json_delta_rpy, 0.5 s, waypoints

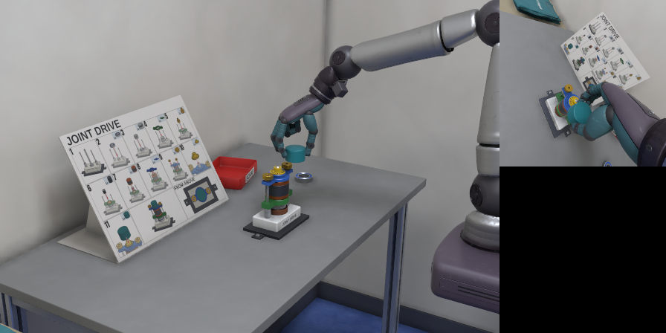R 526 44 186, 0 0 -100, 82 57 0, 39, tips 15 20 124, 25 73 125, 6 74 125, -10 42 56, -22 42 51. Base. Camera -253 1469 749, 50 -79 -35, -84 -54 0

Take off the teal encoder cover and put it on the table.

{"arm": {"position": {"x": -82.1, "y": -75.9, "z": -70.0}, "rotation": {"roll": 0.1, "pitch": -0.1, "yaw": -0.1}, "grip": 0.25, "thumb": {"thumb_x": 3.9, "thumb_y": 40.7, "thumb_z": -15.2}, "index": {"index_x": -3.2, "index_y": -22.3, "index_z": -6.1}, "middle": {"middle_x": -0.2, "middle_y": -21.3, "middle_z": -7.4}, "ring": {"ring_x": 0.1, "ring_y": 1.9, "ring_z": -0.7}, "little": {"little_x": 0.4, "little_y": 0.0, "little_z": -0.2}}, "base": {"forward": -0.1, "left": 0.2, "turn_left": 0.0}}
